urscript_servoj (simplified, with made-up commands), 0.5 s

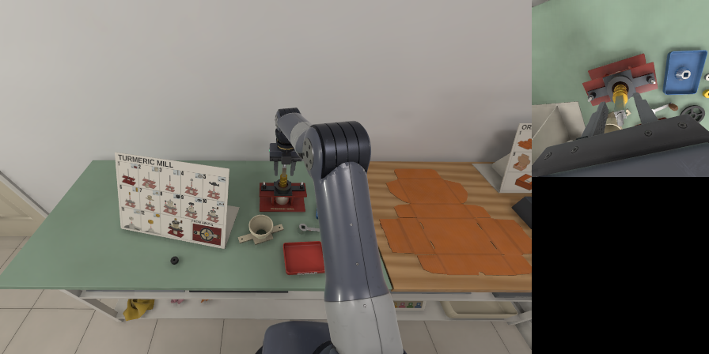R joints -15 58 50 0 73 9, 644 160 177, 0 0 -100, 10 -99 0, 48. Torso joints 573. Base. Camera 22 163 781, 70 7 -71, 11 -99 0
servoj([-0.2659, 1.0051, 0.8646, 0.0009, 1.2688, 0.1614])
rq_move(144)
set_torso([0.573])
set_base([0.000, 0.000, 0.0000])

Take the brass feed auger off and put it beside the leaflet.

servoj([-0.2669, 1.0327, 0.8852, 0.0007, 1.2188, 0.1623])
